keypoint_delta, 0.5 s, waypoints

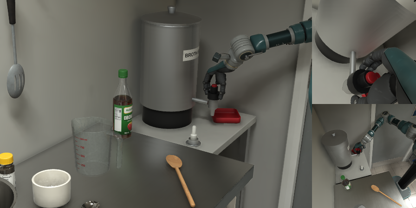R 241 626 1835, -1 100 -1, -58 1 81, 50, tips 16 15 124, 24 80 125, 6 80 126, -10 42 56, -22 42 51. Base. Camera 776, 1 35 94, 100 -3 0

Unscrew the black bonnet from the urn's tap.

R498500498430501491570501514t500499500i500500500m500500500r500499508l500498506 B500500500
